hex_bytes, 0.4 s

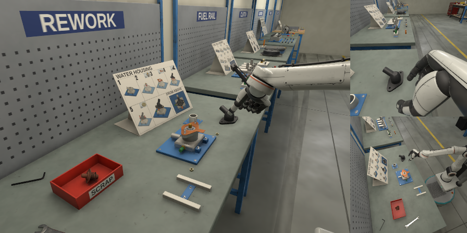R 273 393 909, -37 82 44, 73 -4 68, 39, tips 21 24 177, 21 107 178, 9 62 105, -14 57 93, -31 55 84. Base. Camera 1396, 0 43 90, 100 0 0

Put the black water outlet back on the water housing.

771A769EC784A4F905B858017F38008008247FB800800800800800800800800800800800800
